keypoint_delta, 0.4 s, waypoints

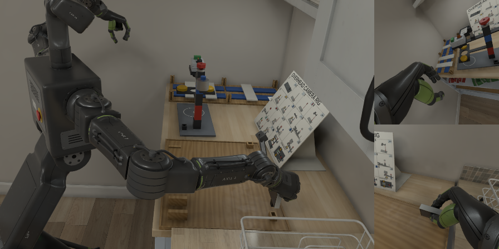R 311 662 886, -2 83 56, 100 2 0, 10, tips 15 29 124, 24 54 125, 9 54 125, -10 43 56, -22 41 51. L -270 418 1593, 12 99 11, -79 17 -59, 31, tips 15 -24 124, 23 -70 125, 6 -69 125, -10 -40 66, -21 -39 59. Base. Camera 1667, 3 46 89, 100 -5 0

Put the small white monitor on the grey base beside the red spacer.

R449494564509500500489499500t503529489i497488495m496486492r499500501l500500500 L499500500501500500501500500t500500500i500499500m500499500r500500499l500500500 B500500500
